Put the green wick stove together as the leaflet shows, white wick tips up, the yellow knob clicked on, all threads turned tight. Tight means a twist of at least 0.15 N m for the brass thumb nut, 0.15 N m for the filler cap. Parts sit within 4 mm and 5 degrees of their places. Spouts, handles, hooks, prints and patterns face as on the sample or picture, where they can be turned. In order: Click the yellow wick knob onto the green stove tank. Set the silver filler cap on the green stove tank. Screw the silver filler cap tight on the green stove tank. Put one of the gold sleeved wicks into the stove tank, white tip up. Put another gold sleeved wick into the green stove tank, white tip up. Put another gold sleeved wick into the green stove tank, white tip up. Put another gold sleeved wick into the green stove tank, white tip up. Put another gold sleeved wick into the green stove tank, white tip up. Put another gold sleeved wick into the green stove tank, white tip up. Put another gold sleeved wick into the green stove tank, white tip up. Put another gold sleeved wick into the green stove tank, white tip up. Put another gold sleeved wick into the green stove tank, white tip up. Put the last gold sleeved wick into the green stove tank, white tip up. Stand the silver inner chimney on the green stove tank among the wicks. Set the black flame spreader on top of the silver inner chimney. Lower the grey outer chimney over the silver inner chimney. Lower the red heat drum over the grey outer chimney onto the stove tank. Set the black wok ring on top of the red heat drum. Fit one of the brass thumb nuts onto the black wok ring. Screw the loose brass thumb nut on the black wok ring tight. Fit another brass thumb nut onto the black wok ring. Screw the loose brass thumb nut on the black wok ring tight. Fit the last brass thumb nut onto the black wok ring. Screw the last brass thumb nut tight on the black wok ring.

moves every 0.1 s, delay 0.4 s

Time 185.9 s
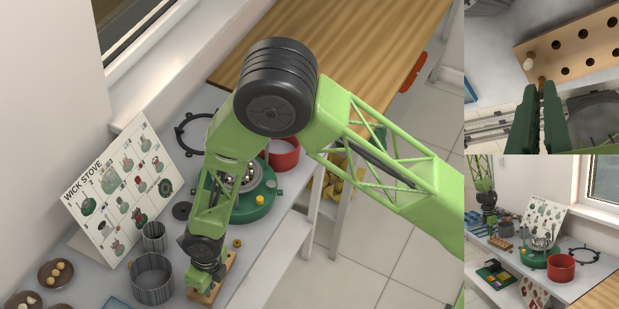C549 R488853447500600500550500586007e520679441

R500491500
R500481501
R501472504500502500500
R501471510500506500500
R502473525500511500500
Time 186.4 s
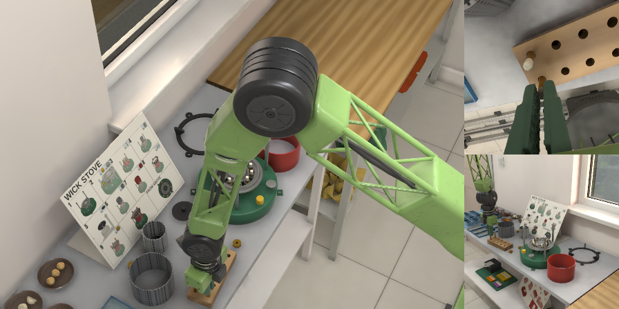C549 R488854447500600500550500586007e520679441

R504478540500514500500
R505484549500516500500
R505486550500516500500
R504488550500515500500
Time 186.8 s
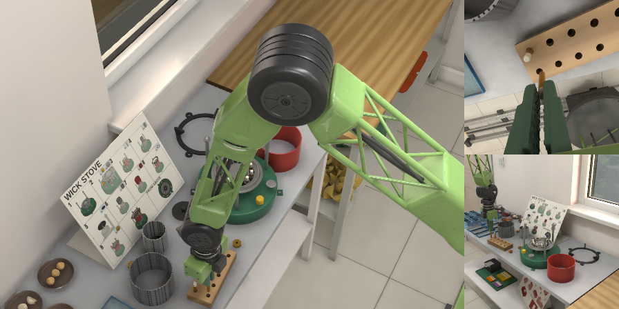C549 R488843449500600500554500584007e527671442

R505489551500515500500
R504489551500515500500
R505489551500515499500
R505489550501515500500
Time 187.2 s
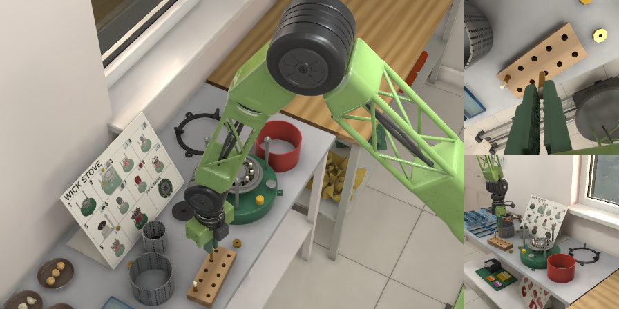C549 R490835468500600500571500570007e534666454

R505489550501515500500
R505489551500515500500
R504490551500515500500
R504492551501516500500
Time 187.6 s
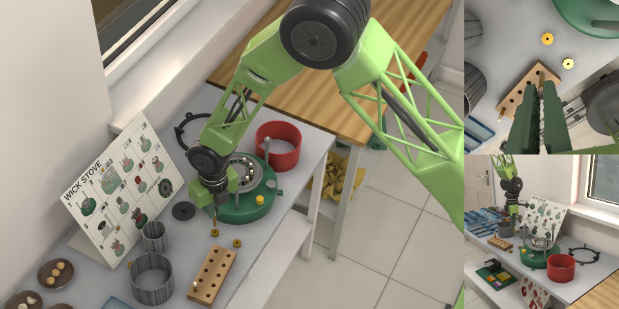C549 R492831490500600499585500553007e541665468

R505494549501516500500
R505502545500517500500
R504510538500517500500
R501516525500513500500
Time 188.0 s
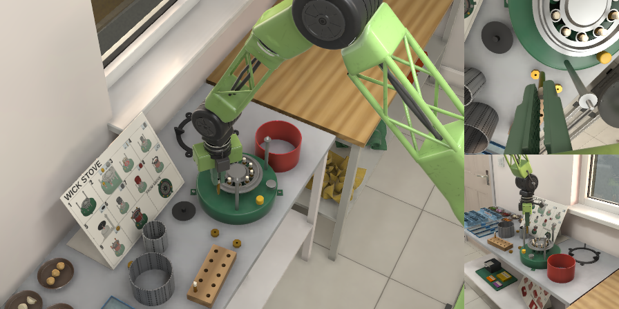C549 R494826511500600499595500533007e547665480

R501516512501509500500
R500510504
hold
R500501500500500500500
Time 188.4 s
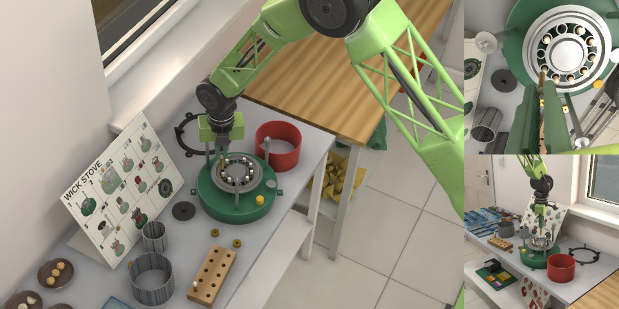C549 R496827532500600499600500506007e550671494

hold
hold
R500503499
R500508500
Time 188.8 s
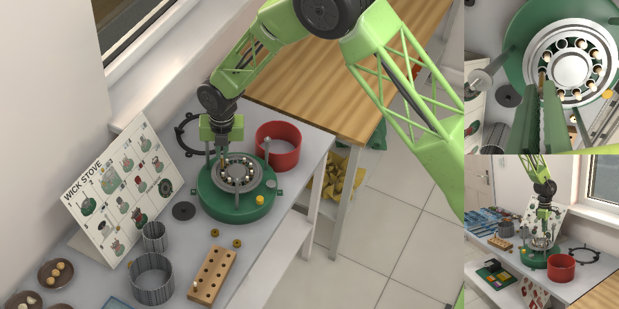C549 R496831534500600500600500500007e548673495

R500516500
R500521500
R500522500
R500520500
R500516500
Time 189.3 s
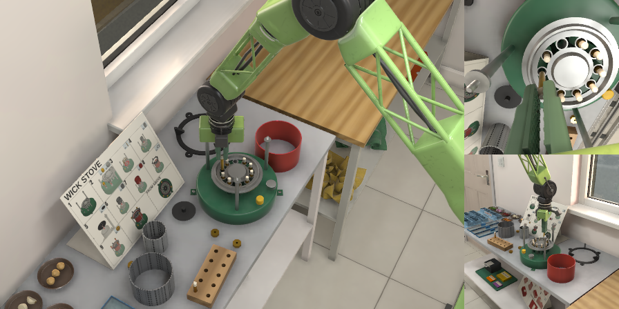C549 R496833534500600500600500500007e548674495

R500511500
hold
hold
R500502500500500500508
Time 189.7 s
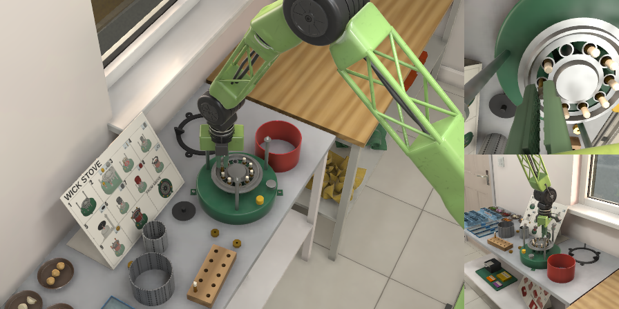C549 R496841534500600500600500500007e544679498

R500501500
hold
R500499499
R500490498500499500500
R499482494500496500512
R496482479500490500500
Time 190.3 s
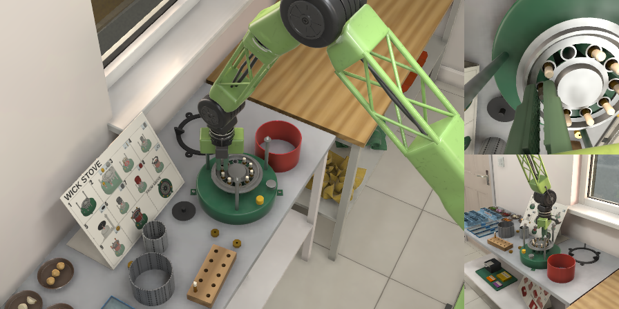C549 R496843534500600500600500500007e543680499

R492489462500484500500
R490497450500481500500
R489502446500481500500
R489505445499482499500
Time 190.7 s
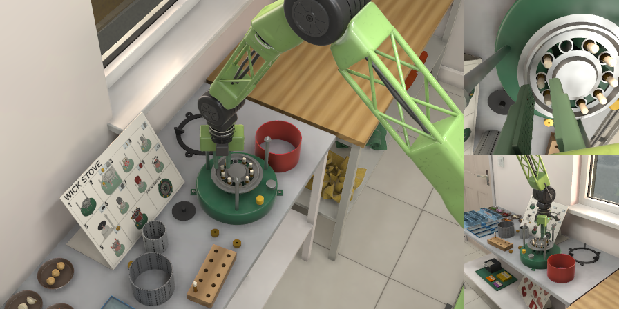C549 R495838532500600500600500504019e545678497

R490506445499482500500
R490506445500482500500
R490507445500482500500
R489507445500483500500
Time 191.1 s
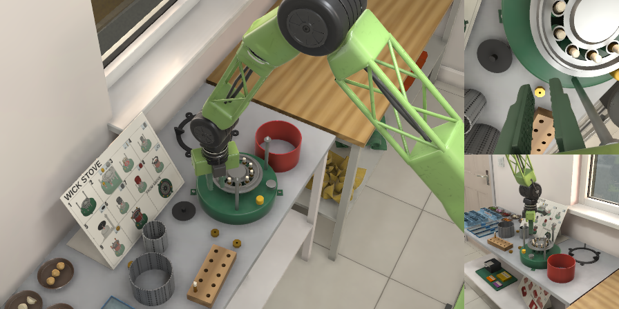C549 R491837511500600500595500531019e541673484

R489507446499483500500
R489506445499482500500
R490508446500482500500
R490510447500482500500
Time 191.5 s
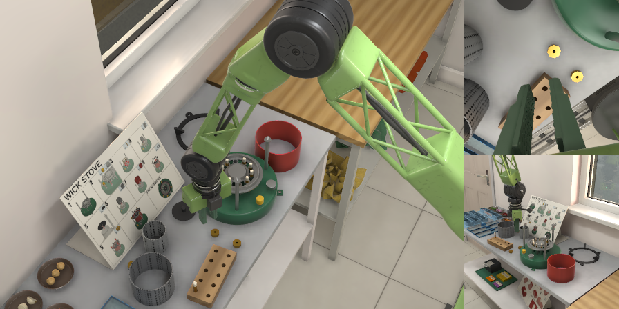C549 R487840487500600500583500555019e534672469

R491513451500482500500
R493514465499485500500
R496514480499490500500
R498510493500495500500
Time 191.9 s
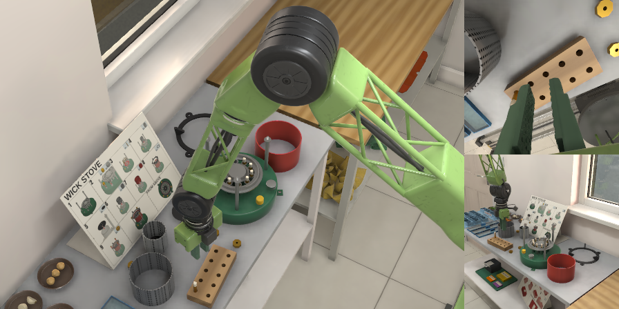C549 R483843464500600500566500575019e528673454

R499504497500498500500
R500499499
hold
R500500500
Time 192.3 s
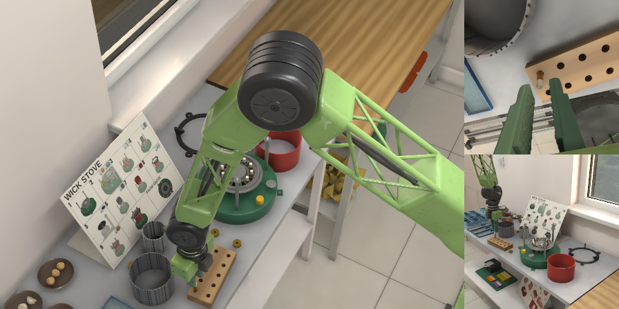C549 R481849451500600500551500586019e522677443

R500504501
R500509501
R500510500
R500509500
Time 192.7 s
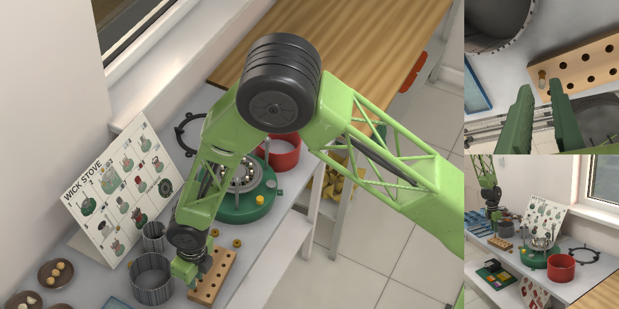C549 R480849450500600500550500587019e521678443

R500505500
hold
hold
R500500500500500500487
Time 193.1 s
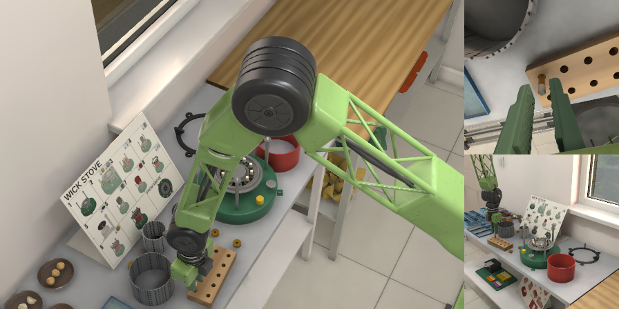C549 R480852450500600500550500587019e519680443

R500501500
hold
hold
hold
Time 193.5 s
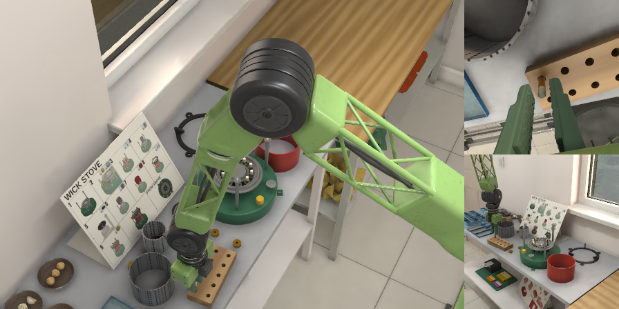C549 R480853451500600500550500587019e519681443

hold
R500500500500500500497
hold
hold
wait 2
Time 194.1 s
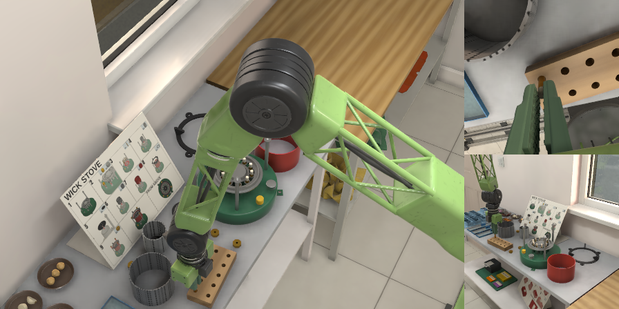C549 R480853451500600500550500587007e519681443

R500490500
R500480501
R501471506500498500500
R502470515500496500500
R505473530500493500500
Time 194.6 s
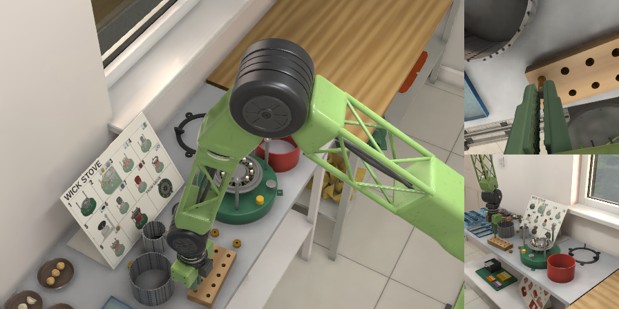C549 R480853451500600500550500587007e519681443

R506478545500492500500
R507484552500491500500
R507487553500491500500
R507489554500491500500
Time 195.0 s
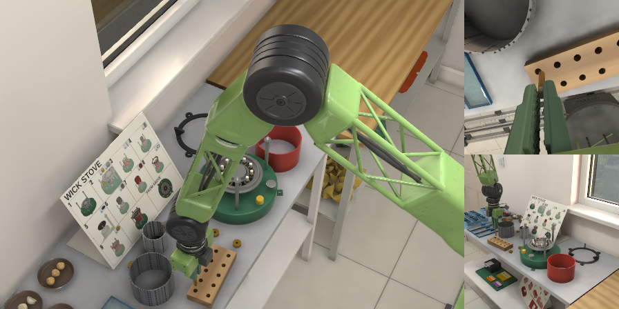C549 R481843453500600500547500588007e525673444

R507490555500491500500
R508489554500491500500
R508489553501492500500
R509489553501492500500
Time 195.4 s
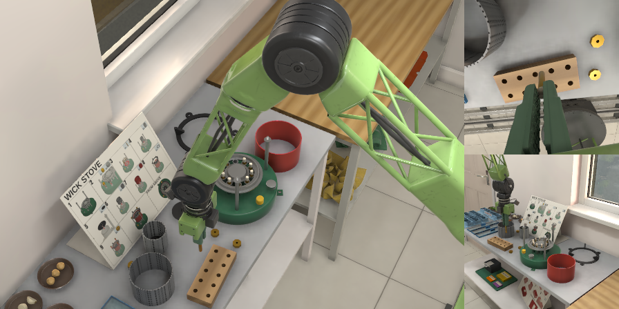C549 R483835474500600500536500593007e533669458

R512489553500491500500
R514489553500491500500
R517490551500491500500
R521490549501491500500
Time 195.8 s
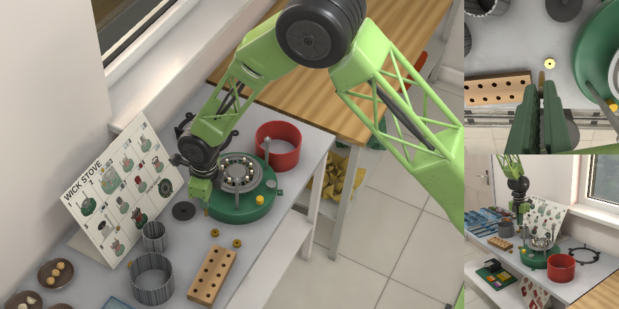C549 R486830497500600500524500597007e540668472

R525492548501491500500
R526500545501491500500
R525510539500490500500
R516517525500492499500
